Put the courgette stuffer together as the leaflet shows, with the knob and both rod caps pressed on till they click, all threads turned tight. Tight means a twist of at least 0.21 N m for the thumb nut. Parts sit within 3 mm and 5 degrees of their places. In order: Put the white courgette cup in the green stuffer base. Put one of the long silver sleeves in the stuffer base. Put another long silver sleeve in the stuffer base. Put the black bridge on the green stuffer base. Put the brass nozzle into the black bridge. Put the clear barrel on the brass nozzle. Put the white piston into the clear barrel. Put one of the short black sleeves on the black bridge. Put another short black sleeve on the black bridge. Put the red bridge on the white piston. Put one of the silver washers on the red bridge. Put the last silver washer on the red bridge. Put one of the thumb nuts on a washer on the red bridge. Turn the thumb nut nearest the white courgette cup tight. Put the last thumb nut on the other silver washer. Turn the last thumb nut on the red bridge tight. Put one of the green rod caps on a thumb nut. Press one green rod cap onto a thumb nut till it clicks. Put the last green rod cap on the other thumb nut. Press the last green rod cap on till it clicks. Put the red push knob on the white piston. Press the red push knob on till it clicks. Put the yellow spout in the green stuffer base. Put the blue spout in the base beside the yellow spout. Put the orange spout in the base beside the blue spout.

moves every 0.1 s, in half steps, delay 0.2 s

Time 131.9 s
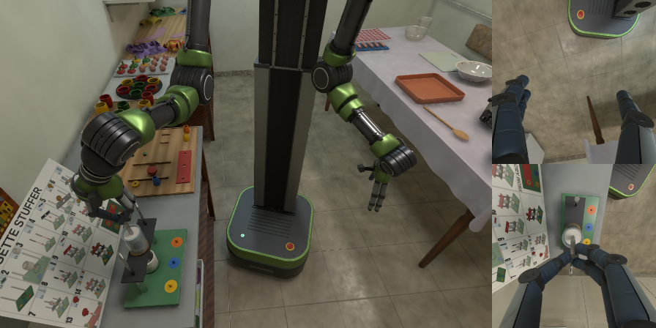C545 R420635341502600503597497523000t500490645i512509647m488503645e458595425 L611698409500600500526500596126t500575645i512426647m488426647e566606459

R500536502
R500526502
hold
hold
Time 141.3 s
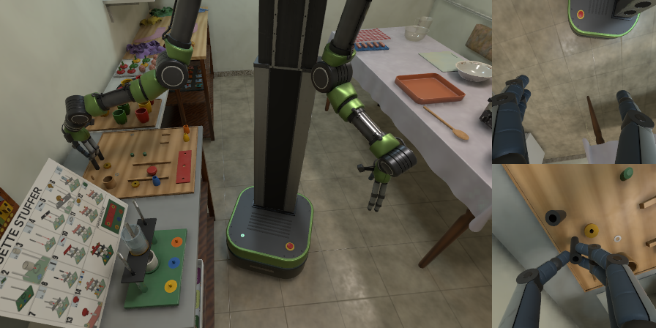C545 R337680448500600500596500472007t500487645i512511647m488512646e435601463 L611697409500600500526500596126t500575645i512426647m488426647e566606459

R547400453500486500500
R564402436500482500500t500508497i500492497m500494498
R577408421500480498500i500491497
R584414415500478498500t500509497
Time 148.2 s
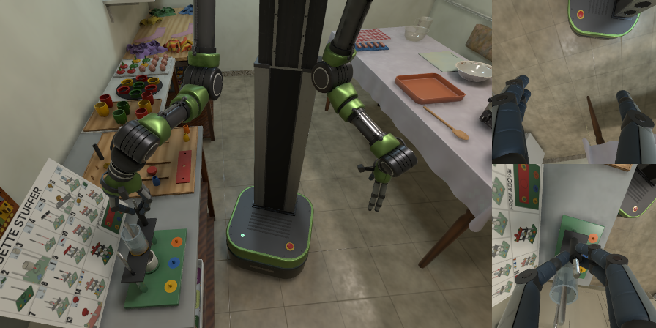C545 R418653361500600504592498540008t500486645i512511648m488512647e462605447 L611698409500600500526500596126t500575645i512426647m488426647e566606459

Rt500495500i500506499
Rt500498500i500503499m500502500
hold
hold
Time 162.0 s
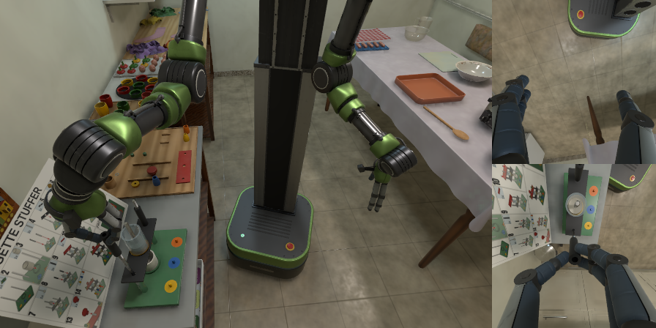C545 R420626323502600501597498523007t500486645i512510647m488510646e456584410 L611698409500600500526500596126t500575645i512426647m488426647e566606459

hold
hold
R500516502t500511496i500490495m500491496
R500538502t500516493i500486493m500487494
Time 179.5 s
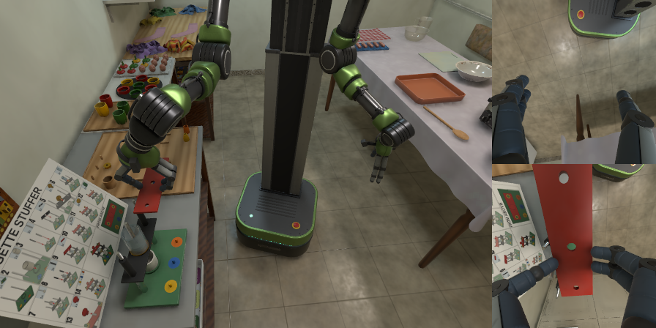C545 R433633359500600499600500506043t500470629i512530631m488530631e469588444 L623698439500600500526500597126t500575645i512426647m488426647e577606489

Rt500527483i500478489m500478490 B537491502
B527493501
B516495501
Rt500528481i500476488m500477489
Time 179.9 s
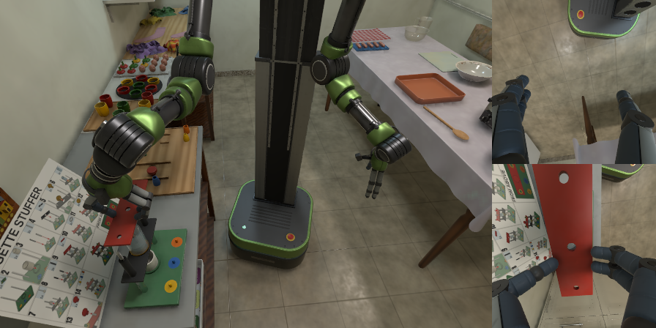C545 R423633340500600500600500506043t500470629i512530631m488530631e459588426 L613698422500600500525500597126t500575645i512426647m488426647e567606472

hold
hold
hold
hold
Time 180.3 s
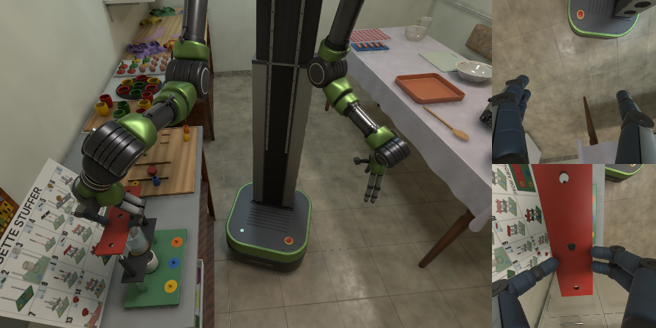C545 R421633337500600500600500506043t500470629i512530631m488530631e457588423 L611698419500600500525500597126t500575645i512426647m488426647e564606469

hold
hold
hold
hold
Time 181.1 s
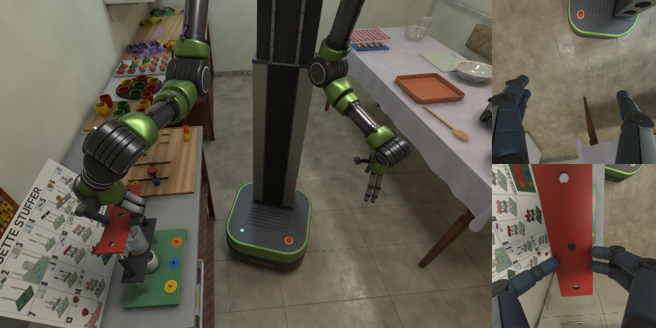C545 R422633337500600499600500506043t500470629i512530631m488530631e457588422 L611698419500600500525500597126t500575645i512426647m488426647e565606469

R494508504
R492518507500502500500
R491526509
R495528508
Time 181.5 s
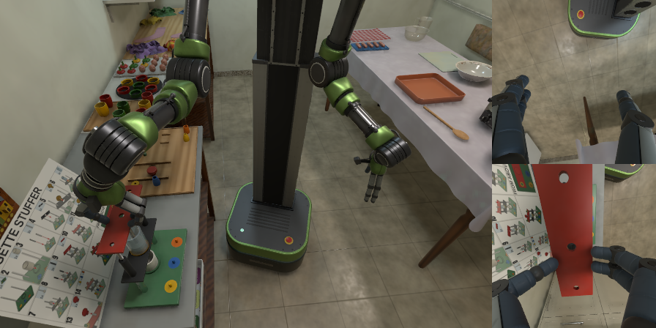C545 R422633337500600500600500506043t500470629i512530631m488530631e457588422 L611698419500600500525500597126t500575645i512426647m488426647e565606469

R498520504
hold
hold
hold
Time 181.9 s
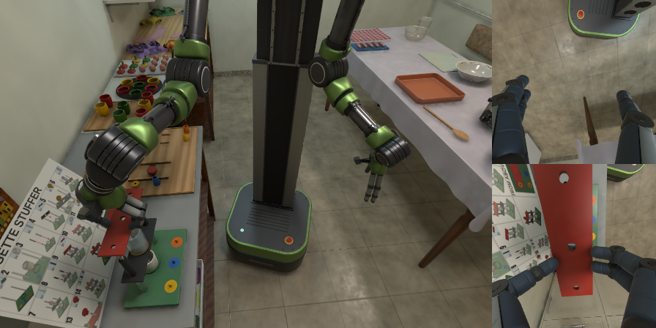C545 R420638338500600500600500505043t500470629i512530631m488530631e457588423 L611698419500600500525500597126t500575645i512426647m488426647e565606469

hold
R500508504502500500500
R500518504502498498500
R500522504
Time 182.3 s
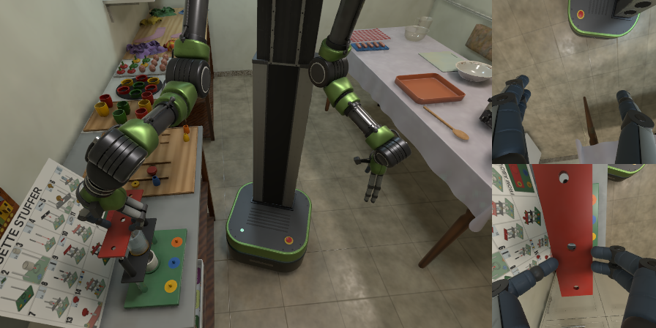C545 R420638337500600500600500505043t500470629i512530631m488530631e457588423 L611698419500600500525500597126t500575645i512426647m488426647e565606469

R500520502
R500518502
R500516502
R502512502
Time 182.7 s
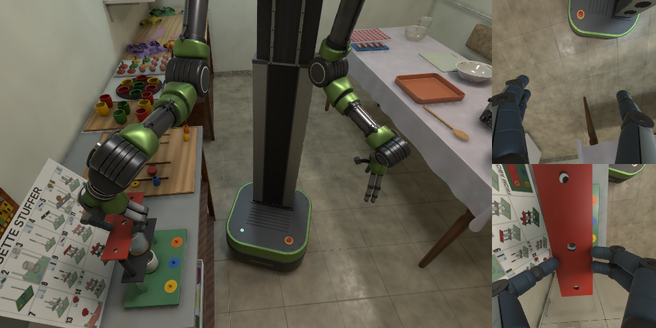C545 R420642337500600501600500506043t500470629i512530631m488530631e456588423 L611698419500600500525500597126t500575645i512426647m488426647e565606469

hold
hold
R500498504
hold
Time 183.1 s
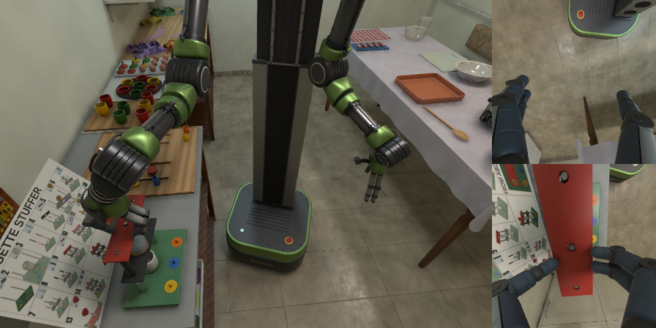C545 R420644337500600501600499506043t500470629i512530631m488530631e456588423 L611698419500600500525500597126t500575645i512426647m488426647e565606469

hold
R500510502
R500524502
R500530502
R502528502
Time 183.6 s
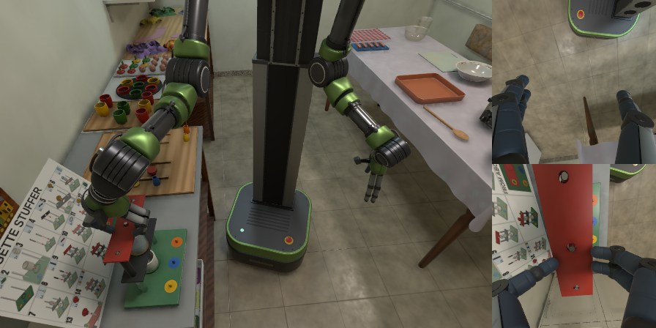C545 R420645338501600501600499506043t500470629i512530631m488530631e456588423 L611698419500600500525500597126t500575645i512426647m488426647e565606469

R502524502
R502520502
hold
hold
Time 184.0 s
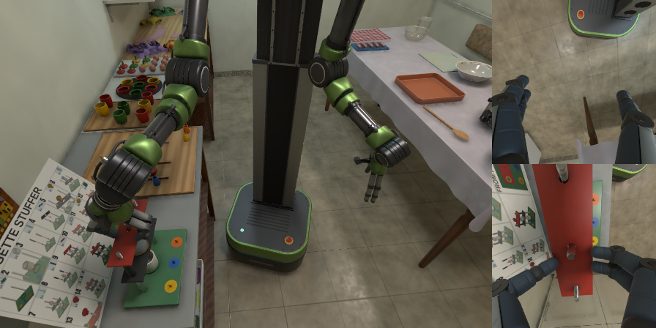C545 R420650337501600501600499506043t500470629i512530631m488530631e456588423 L611698419500600500525500597126t500575645i512426647m488426647e565606469

R500500502
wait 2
Rt500523487i500481491m500481492
Rt500508497i500493498m500493498
Rt500499500i500501500m500501500
Rt500498500i500502500m500502500
Rt500496502i500504502m500504502
Rt500495505i500505505m500505505
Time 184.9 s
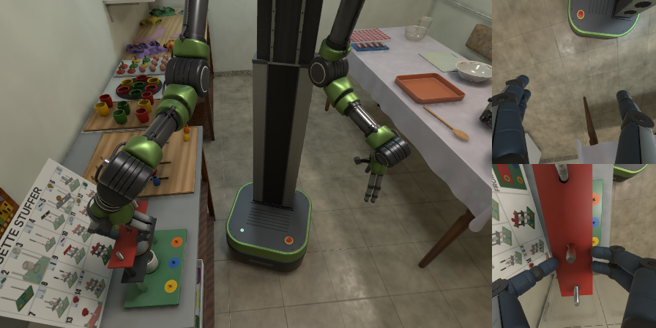C545 R420651337500600501600500506043t500470629i512530631m488530631e456588423 L611698419500600500525500597126t500575645i512426647m488426647e565606469

Rt500493507i500504505m500504505
Rt500494506i500502503m500502503
Rt500496504
Rt500499501
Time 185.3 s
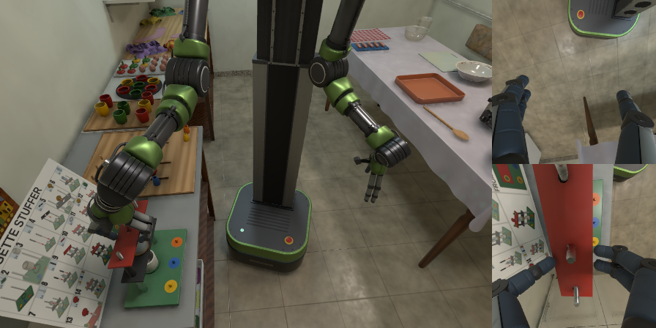C545 R420651337500600501600500506054t500465633i512535635m488535635e456588422 L611698419500600500525500597126t500575645i512426647m488426647e565606469

Rt500501499
Rt500502498
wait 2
R500484502
R500466502
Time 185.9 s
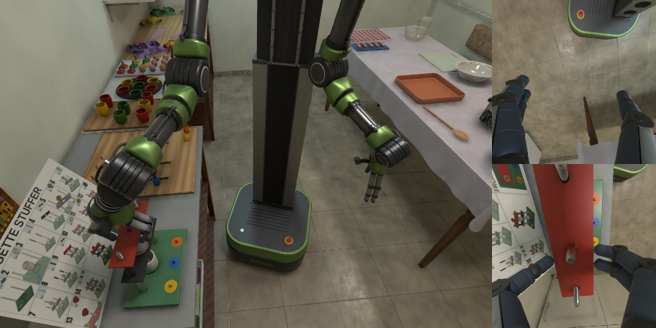C545 R420651338500600501600499506056t500463635i512536636m488536636e456588423 L611698419500600500525500597126t500575645i512426647m488426647e565606469

R500446502
R500434504
R500436502
R500448502
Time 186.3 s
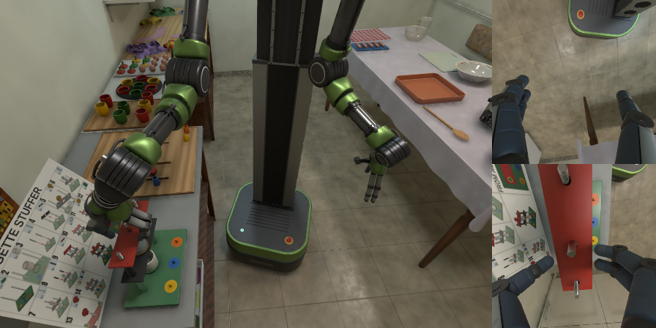C545 R420647337500600501600500506056t500463635i512536636m488536636e456588423 L611698419500600500525500597126t500575645i512426647m488426647e565606469

R502466502
hold
hold
hold
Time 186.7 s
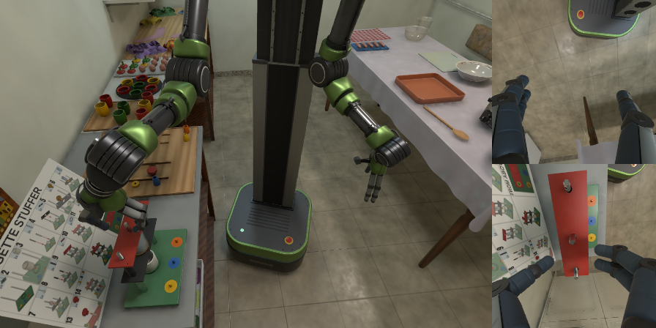C545 R420639337500600500600500506056t500463635i512536636m488536636e456588423 L611698419500600500525500597126t500575645i512426647m488426647e565606469

hold
R500478502t500504495i500496495m500496495
R498458506t500512495i500488495m500488495
R486446525t500512496
R473450550500502500500t500510498i500490498m500490498
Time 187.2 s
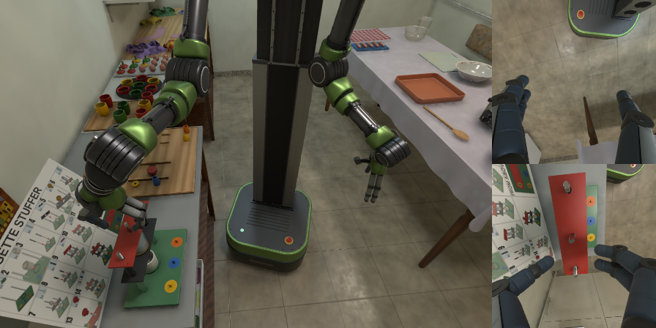C545 R420637338500600501600499506054t500464634i512535635m488535635e456588423 L611698419500600500525500597126t500575645i512426647m488426647e565606469

R455474579t500506499i500494499m500494499
R441502600500502500500t500506499i500494499m500494499
R435528614t500503499i500498499m500498499
R432542618500504500500t500510495i500492497m500492497
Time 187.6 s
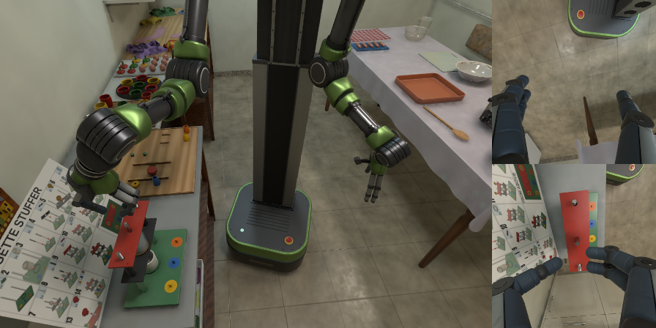C545 R417630343500600500600500505029t500477630i512523631m488523631e455591427 L611698419500600500525500597126t500575645i512426647m488426647e565606469

R432550618t500503499i500498499m500498499
R434554616t500508497i500493498m500493498
R434556616t500497503i500501502m500501502
R434556616500502502500
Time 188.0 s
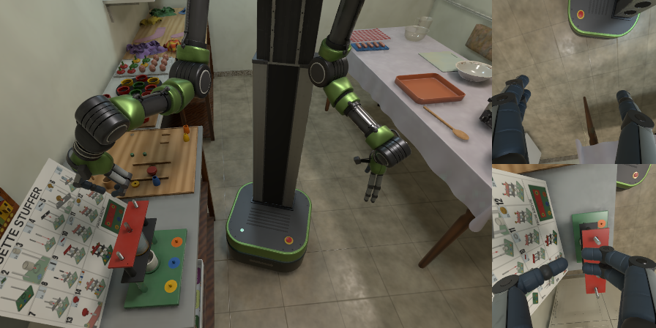C545 R406636362501600500600499504016t500484627i512517629m488517629e454599441 L611698419500600500525500597126t500575645i512426647m488426647e565606469

R434558616500504502500t500495503
R437560614
R437562614
R437564612502502500500
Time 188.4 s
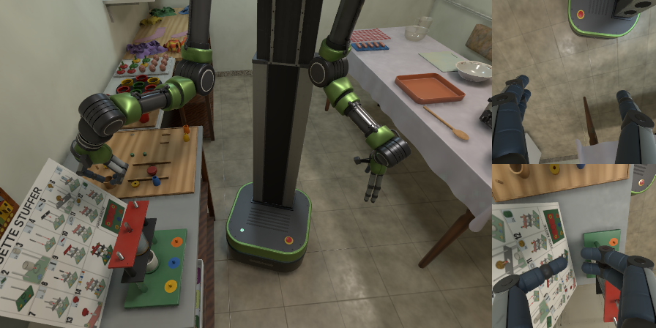C545 R395645380500600500600500503018t500482629i512517631m488517631e455604455 L611698419500600500525500597126t500575645i512426647m488426647e565606468

R437564612
R437564612500504500500
R439566610
R439568610500504502500
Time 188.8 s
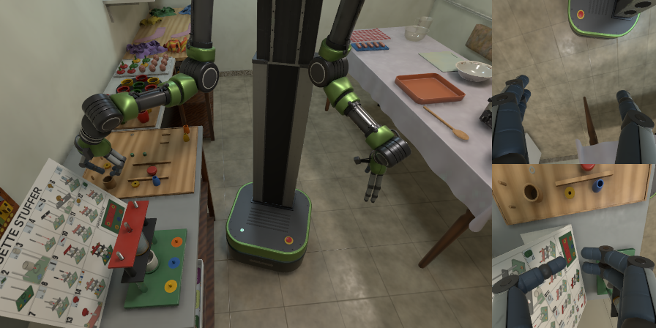C545 R384655398501600501600499501019t500481630i512518631m488518631e457606465 L611698419500600500525500597126t500575645i512426647m488426647e565606468

R439570608
R441572610
R441576606500502502500
R443578605
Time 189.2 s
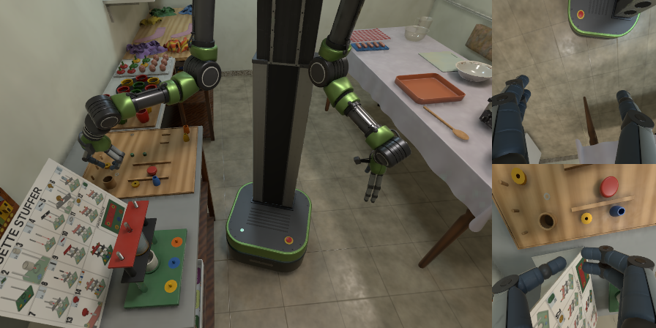C545 R374667416501600500600499499020t500481630i512518631m488518631e458607471 L611698419500600500525500597126t500575645i512426647m488426647e565606468

R450580593500504502500
R457578577
R471570552
R486558531
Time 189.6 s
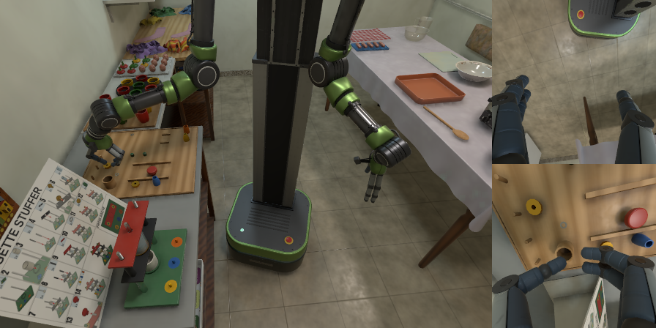C545 R365680433501600500600499498020t500481630i512518631m488518631e456607473 L611698419500600500525500597126t500575645i512426647m488426647e565606468

R495538514
hold
hold
hold
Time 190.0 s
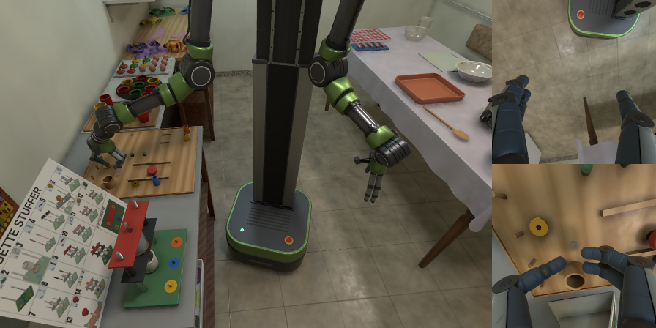C545 R361690439500600500600500497020t500481630i512518631m488518631e453607472 L611697419500600500525500597126t500575645i512426647m488426647e565606468

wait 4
R502498500
hold
hold
R502520500
R502540500
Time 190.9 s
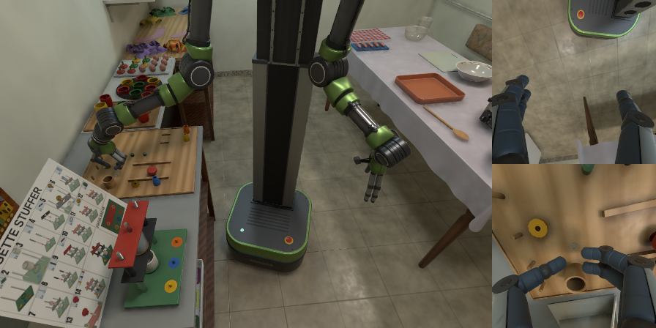C545 R361691439500600500600500497020t500481630i512518631m488518631e453606472 L611697419500600500525500597126t500575645i512426647m488426647e565606468

R502552500
R502550502
R500540502
R502530502
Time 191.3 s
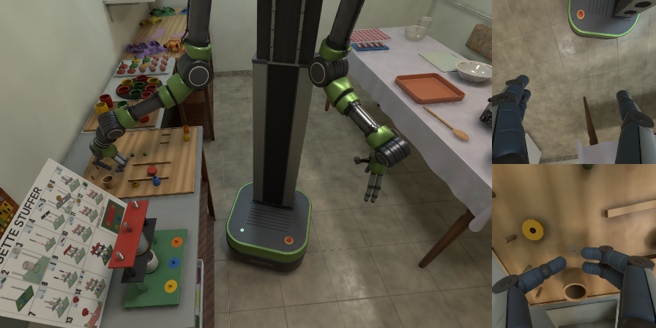C545 R361696439500600500600500497020t500481630i512518631m488518631e451606471 L611698419500600500525500597126t500575645i512426647m488426647e565606468

hold
R502508500
hold
hold
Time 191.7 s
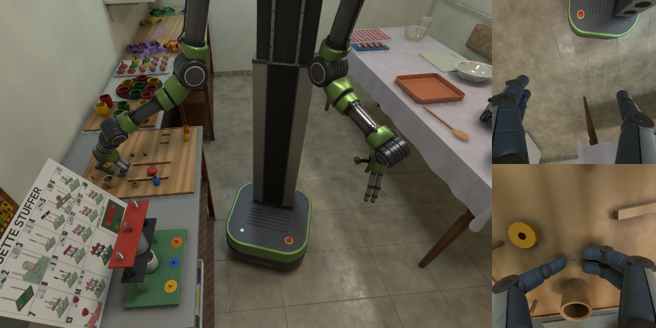C545 R361701439500600500600500497019t500481629i512518631m488518631e448605470 L611697419500600500525500597126t500575645i512426647m488426647e565606468

hold
Rt500503501i500495500m500496500
Rt500504501m500495500
Rt500504501i500495500m500495500
Rt500504501i500495500m500495500
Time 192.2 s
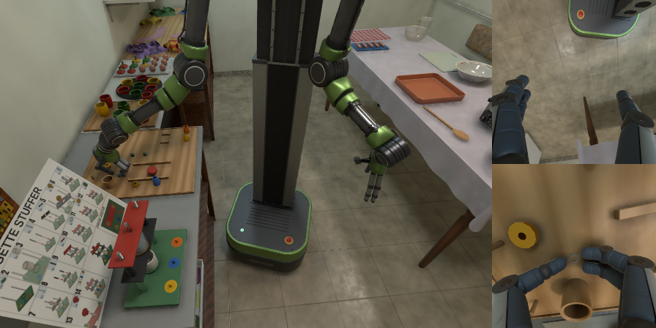C545 R360701439499600500600501497018t500482629i512517631m488517631e448605470 L611698419500600500525500597126t500575645i512426647m488426647e565606468

Rt500504501i500495500m500495500
Rt500504501i500495500m500495500
Rt500504501i500494500m500495500
Rt500504501i500495500m500495500
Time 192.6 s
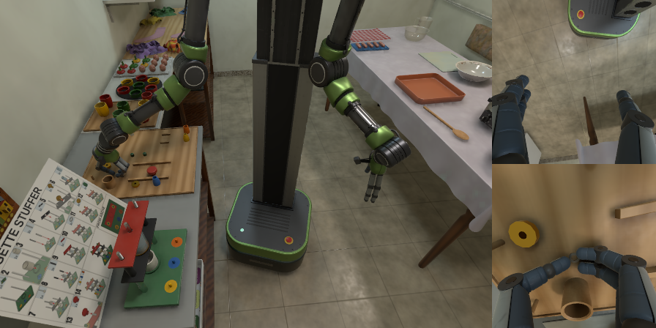C545 R360701439499600500600501497005t500488629i512510631m488510631e448605470 L611698419500600500525500597126t500575645i512426647m488426647e565606468

Rt500501500i500499499m500499499
Rt500501499i500498498m500499498
R504504502500500498500
R504504502i500499499
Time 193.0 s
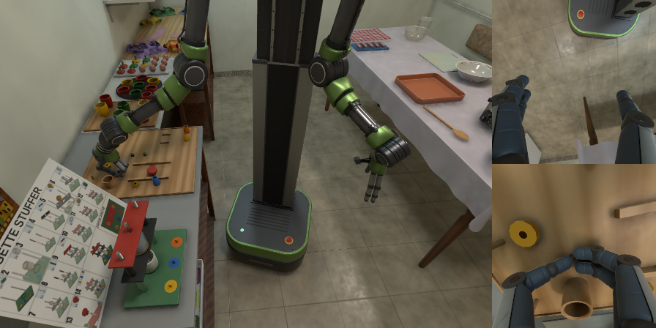C545 R360701439499600500600501497001t500489630i512508632m488508632e448605470 L611698419500600500525500597126t500575645i512426647m488426647e565606468

hold
hold
R504484502
R504460502
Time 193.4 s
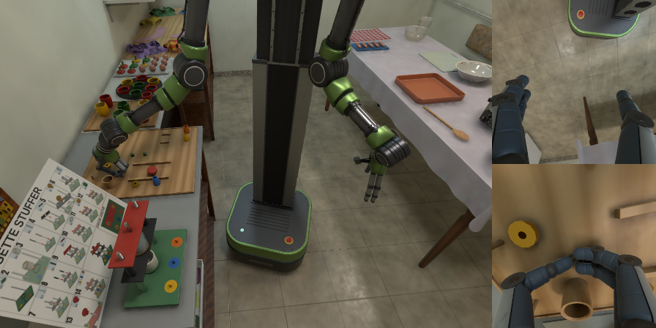C545 R360701439500600500600500497002t500489629i512508631m488509631e448605470 L611698419500600500525500597126t500575645i512426647m488426647e565606468

R504428498m500499500
R511404491500498500500
R528396470500494500500
R544394447500492500500
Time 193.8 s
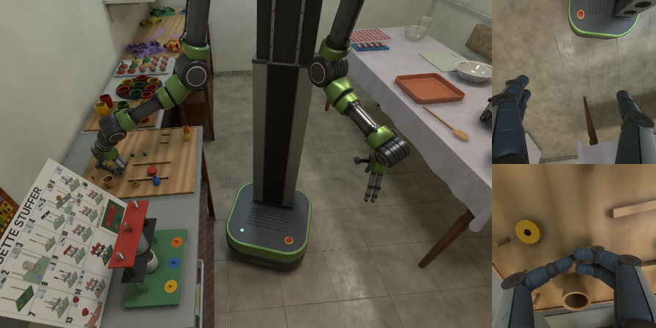C545 R361697439500600500600500497002t500489629i512508631m488508630e450606471 L611697419500600500525500597126t500575645i512426647m488426647e565606468

R557402427500492500500
R563408418500492500500
R568414412500490500500
R570420410500490498500
